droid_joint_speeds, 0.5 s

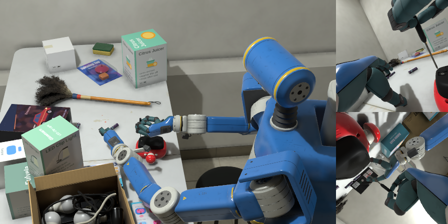R joints -13 39 -7 133 -17 -29 -39, 534 -307 152, 85 -53 0, 53 85 0, 0, tips 18 36 106, 19 54 107, 7 45 66. L joints 63 3 -68 55 9 -9 71, 635 -290 50, 21 -62 -76, -65 49 -58, 85, tips 15 3 124, 21 -97 125, 4 -97 125. Torso joints 503. Base. Camera 262 1216 1363, 8 -79 -60, -99 -11 0

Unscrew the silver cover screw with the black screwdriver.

[-0.04, -0.05, -0.01, -0.03, -0.05, 0.06, 0.00, 1.00, 0.000, 0.000, 0.000, 0.000, 0.000, 0.000, 0.000, 0.000, 0.000, 0.00, 0.00, 0.00, 0.00, 0.00, 0.00, 0.00, 0.12, 0.000, 0.000, 0.000, 0.000, 0.000, 0.000, 0.000, 0.000, 0.000, 0.000, 0.000, 0.000, 0.000]
